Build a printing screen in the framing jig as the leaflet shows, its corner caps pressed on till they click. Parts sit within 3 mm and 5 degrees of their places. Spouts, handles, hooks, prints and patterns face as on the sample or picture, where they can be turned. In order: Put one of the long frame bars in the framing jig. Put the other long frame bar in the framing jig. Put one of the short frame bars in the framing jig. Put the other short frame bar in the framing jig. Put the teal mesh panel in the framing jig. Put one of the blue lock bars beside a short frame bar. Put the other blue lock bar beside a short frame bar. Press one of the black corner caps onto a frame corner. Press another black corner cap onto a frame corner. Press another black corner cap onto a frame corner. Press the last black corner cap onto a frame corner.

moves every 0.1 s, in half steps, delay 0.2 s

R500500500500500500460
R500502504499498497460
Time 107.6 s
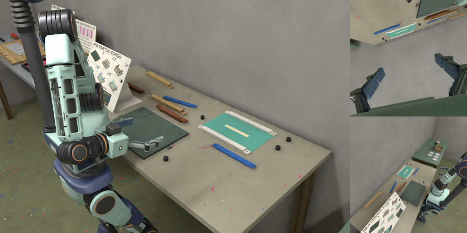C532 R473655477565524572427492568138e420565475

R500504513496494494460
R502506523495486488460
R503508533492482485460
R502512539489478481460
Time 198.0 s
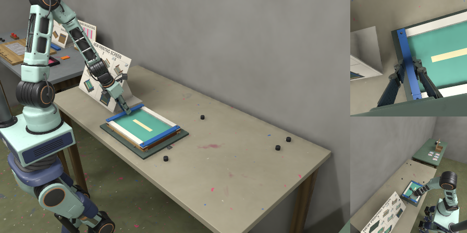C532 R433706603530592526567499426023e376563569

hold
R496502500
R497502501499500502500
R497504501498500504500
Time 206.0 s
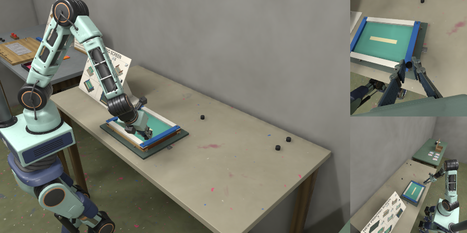C532 R463696533520581555594500467020e411568530

R496526503
R497516501
hold
hold
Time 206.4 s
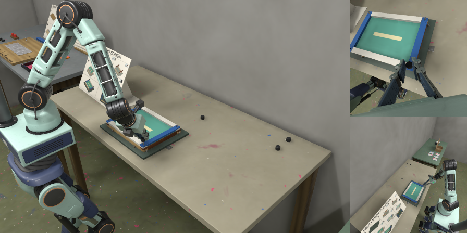C532 R461701534518581556595500470020e415570530

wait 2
R500502500498500499500
R500506500
R499510502
R500512500
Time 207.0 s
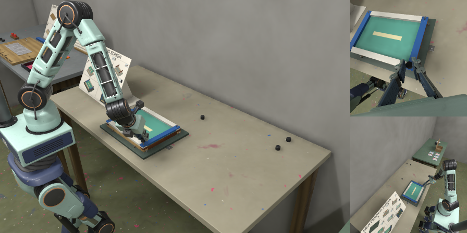C532 R461701534518581555595500470020e415570531

R500510500
R502510501
R500510500
R501510498
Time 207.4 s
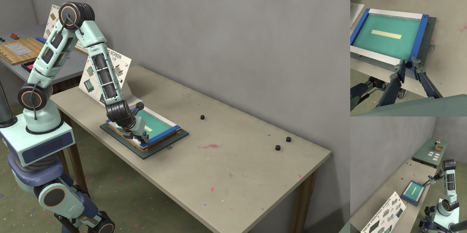C532 R461703534518581555595500470020e417572530

R500510500
R500512500
R500516500
R500520500
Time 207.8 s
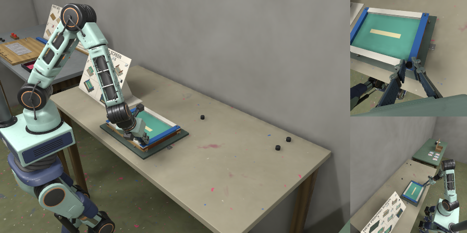C532 R461705534518581556595499470020e418573530

R500524500
R502502501500500500500
hold
hold
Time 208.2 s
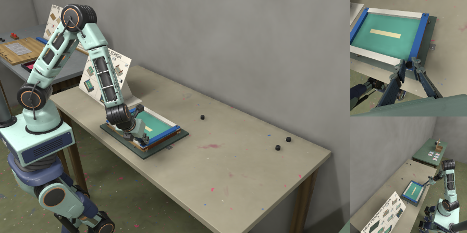C532 R461705534519580556595499469020e419573529

R500498500
R500498500
hold
R498498499499500502510
R498498499497500501509
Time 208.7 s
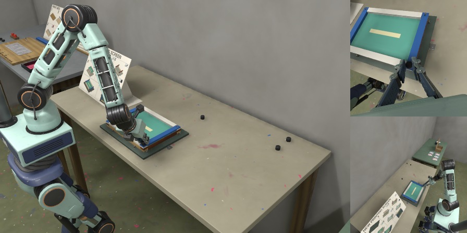C532 R461705534519581556595499470019e419573529

hold
hold
R500500500
R500486500
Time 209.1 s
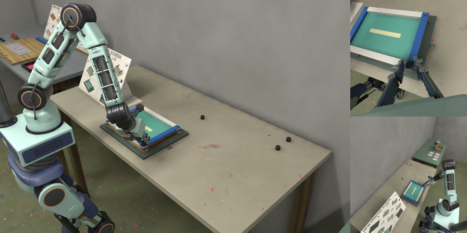C532 R461705534518581555595499470029e418572530

R502468501
R513454509
R532448521502504501500
R556460540503516499500
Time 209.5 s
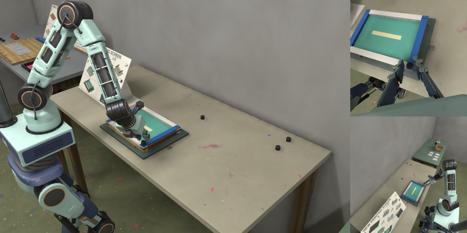C532 R462699535519581555595499469029e413569531

R576476553503526499518
R582490558503532499500
R586498560504534497500
R586502560504534497500
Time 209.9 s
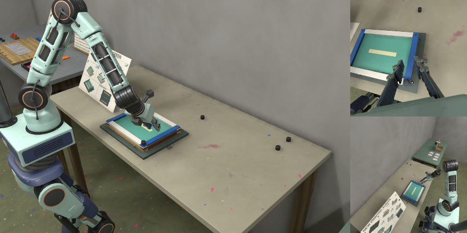C532 R477693545528580553589500454042e410567536

R587504558502534496500e515514541
R587504558502536496500
R584506559502534496500
R585506558502534496500
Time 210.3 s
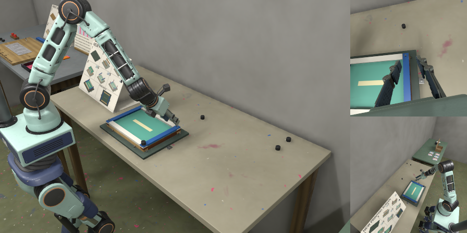C532 R496693558541579545574500433047e413570544

R586506556502536496500
R578506554502532496500
R572504548502528496500
R560504540502522496500
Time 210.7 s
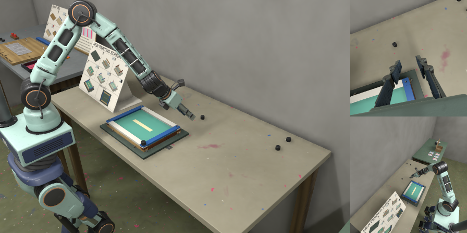C532 R514695571553578535556500417047e417575553

R551504533499514497500
R541502526499508497500
R534500522
R520502513
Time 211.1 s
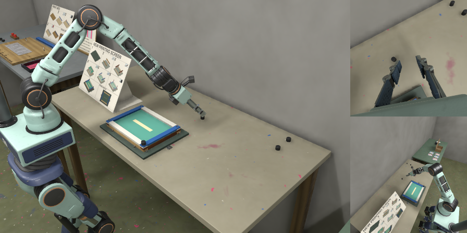C532 R525695578557577529546499411047e421580558

R509500505500500500500
hold
hold
hold
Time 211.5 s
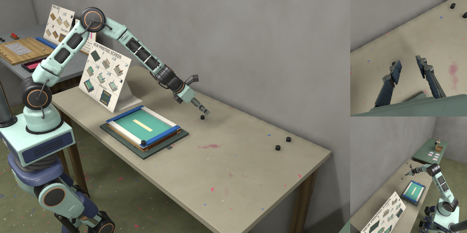C532 R528695580558577529545499411047e422582559

B500498500
B501495500
B502490500
B503486500
B504482500
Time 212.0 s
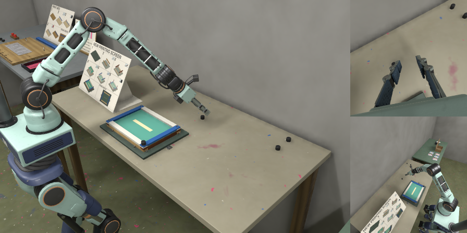C532 R529695579558576529545499411047e424582558

B505478500
B506475500
B506472500
B506469500
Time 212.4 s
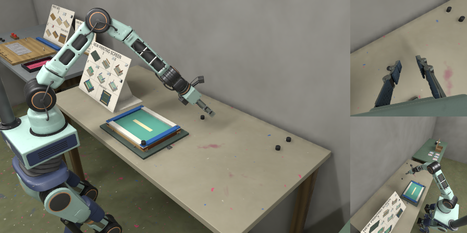C532 R536695574558576529545499411047e432582553

B507467500
B507465500
B508464500
B508463500
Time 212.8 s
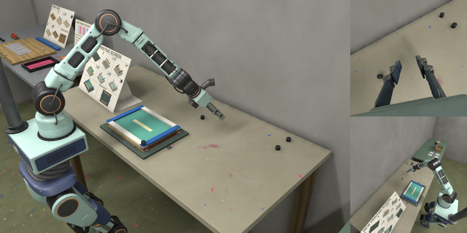C532 R547695566558577529545499411047e443582544

B508462500
B508462500
B508463500
B508463500
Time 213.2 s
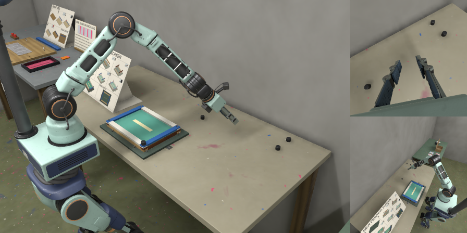C532 R561695556558577529545499411047e457582534

B507464500
B507466500
B506470500
B506472500
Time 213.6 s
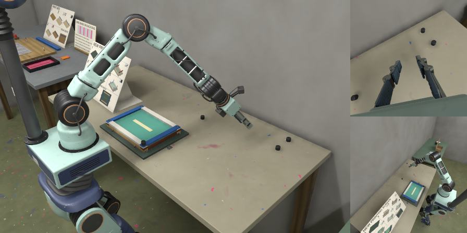C532 R574695547558577529545499411047e470582525

B505475500
B505479500
B504482500
B503486500
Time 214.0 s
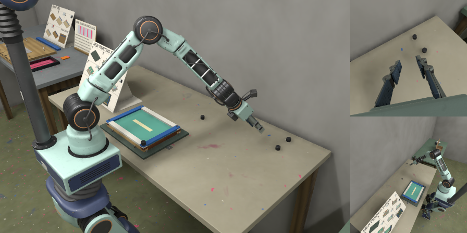C532 R584695540558577529545499411047e479582518

B502490500
B501494500
hold
hold
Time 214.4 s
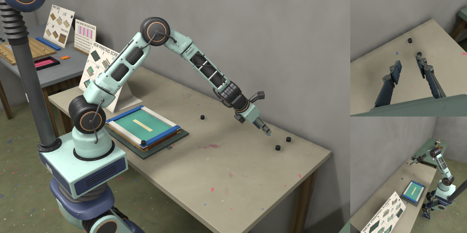C532 R589695537558577529545499411047e483582516

hold
hold
hold
R517504507
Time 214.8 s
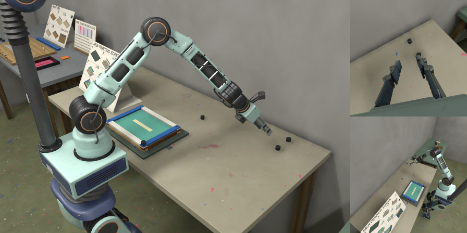C532 R589695537558577529545499411047e483582516

R536508514
R557514520
R572516526
R580516528
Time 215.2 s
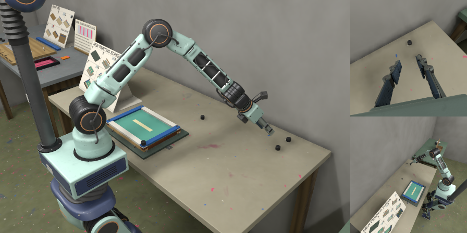C532 R594697538557577529545499411047e487588518

R582516529
R571516523
R557518520
R537522515
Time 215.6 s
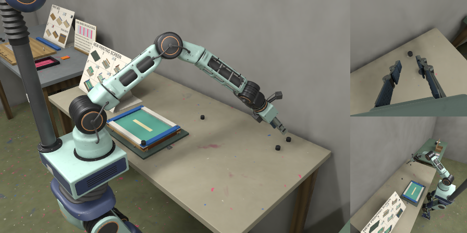C532 R611700544557577529546499411047e496604524

R523526507
R510516503
hold
R500498500
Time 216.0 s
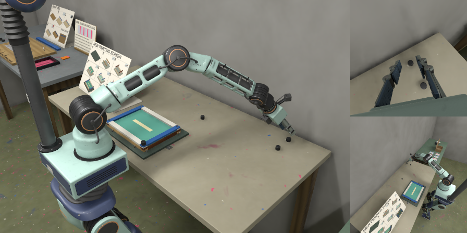C532 R618706547557577529546499411047e499612525

hold
R502502501
R508512502
R513524505
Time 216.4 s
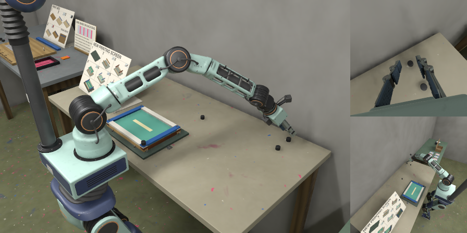C532 R618706547558577529545499411047e499612525

R515536506
R514534507
R509528505
R505520503
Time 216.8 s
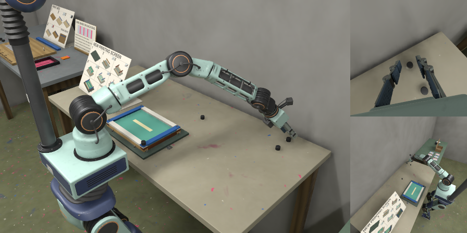C532 R621711548557577529545499411047e502619524

R504514502
R502510501
R500506500
hold
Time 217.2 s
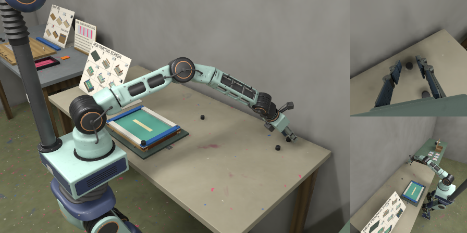C532 R622715549557577529546499411047e503622524

hold
R500500500500498500460
R500500500500498500460
R501500498500500500460
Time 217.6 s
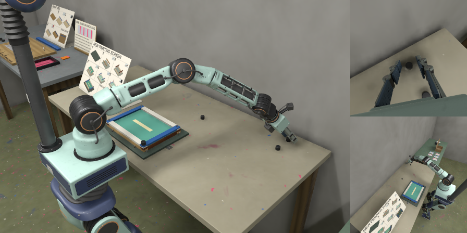C532 R622716549557577529546499411047e503622524

R500500500500500500460
hold
hold
hold
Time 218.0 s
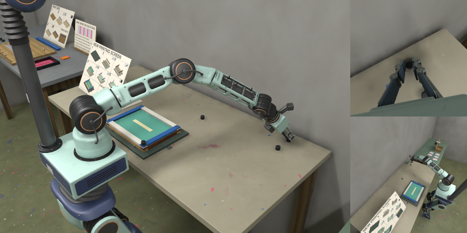C532 R622716549557577529546499411020e503622524

hold
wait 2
R500486500e494494508
R498468499
R496444503
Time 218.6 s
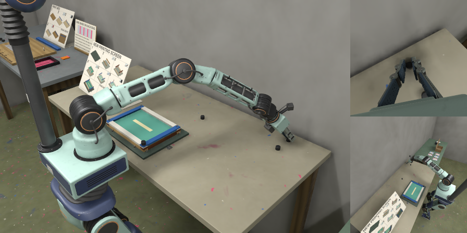C532 R622716549557577529546499411019e503622524

R490428506
R467424521
R440434537
R422448550500496500500
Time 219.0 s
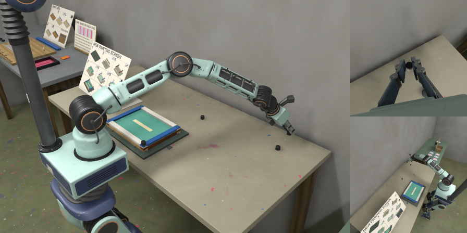C532 R620703550558576529546499411019e498611526

R412460556e438428529
R410472557501496503500e435438529
R409478559499494502500
R408482560499494502500
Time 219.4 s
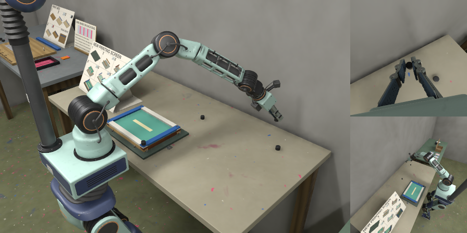C532 R603692560557576531548500412019e485594532

R407486558499494502500
R406488559499494502500
R406488555499496502500
R405490552499496502500e444464509
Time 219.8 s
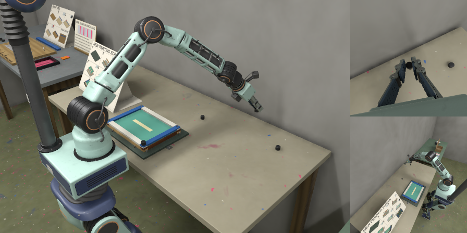C532 R583688573556576533551499414019e472583534

R406492551500494500500e445468505
R403494549500494500500e445468501
R399494547
R401494543499496502500
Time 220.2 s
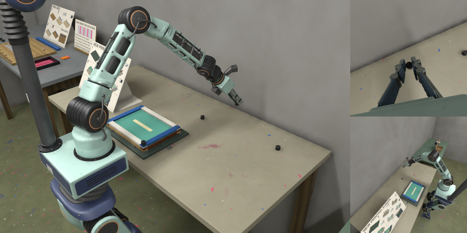C532 R563685585555576535554499416019e460575534

R402496542501494503500
R401498539502494501500
R400498536500494500500e456480489
R396498536e452482493
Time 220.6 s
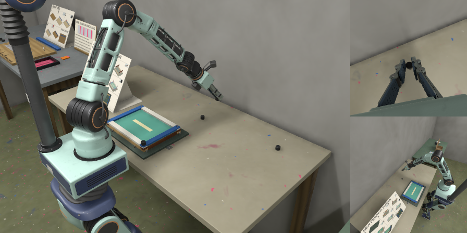C532 R541684595553576537557500418019e450569532

R395500533500496500500e456484493
R398502528499494502500e461484493
R397502530499494502500
R393504528500496500500
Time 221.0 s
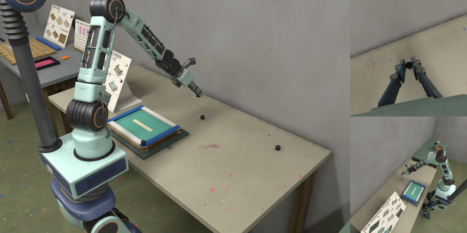C532 R519683602552576539560500420019e440565530

R395502524500496500500
R395502524499494502500
R397502525499494502500
R395504524500496500500
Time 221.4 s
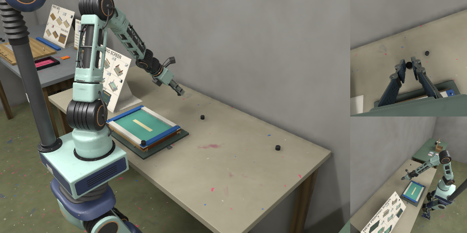C532 R495683608551576541563500422019e432563529

R396504523500496500500
R396508523500494500500
R398514524
R405522523500496500500
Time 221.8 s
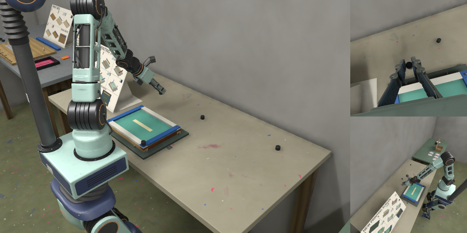C532 R472684614549576542566500424019e425563529

R415532521
R443542514501498503500
R471548508
R489546503
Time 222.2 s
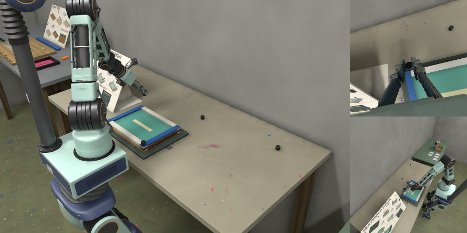C532 R453690618548576543567500426019e420567536

R497540501
R500528500
R500514500
hold
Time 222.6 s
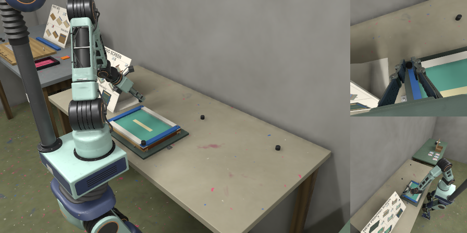C532 R450699619547576544567500426019e418571542

hold
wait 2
R500502500
R500506500499500497500
R500508500
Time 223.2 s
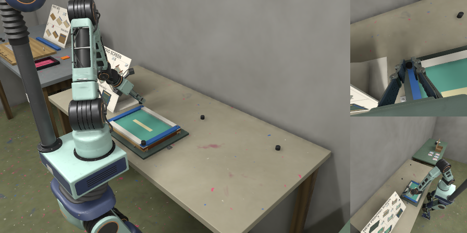C532 R450700619547577544567501426019e418572542

R500510500500500500500
R500510500
R500510500
R500510500
